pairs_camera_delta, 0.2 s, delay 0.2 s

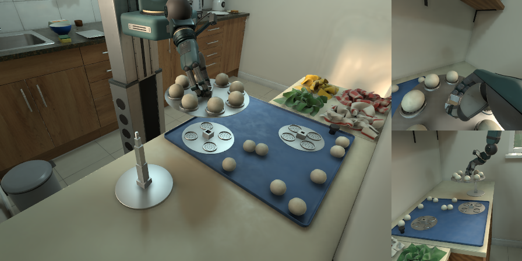R 31 -118 617, 46 78 42, -24 56 -79, 24, tips 14 26 124, 21 65 125, 4 66 125. Base. Camera 494, 3 -81 -59

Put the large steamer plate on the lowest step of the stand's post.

position x=-67 y=+31 z=-60 rotation rx=-0.4 ry=+7.5 rz=+5.7 grip=-15 thumb thumb_x=+3 thumb_y=+23 thumb_z=-8 index index_x=-1 index_y=-17 index_z=-6 middle middle_x=+0 middle_y=-9 middle_z=-3 | base forward=+0 left=+0 turn_left=+0.0
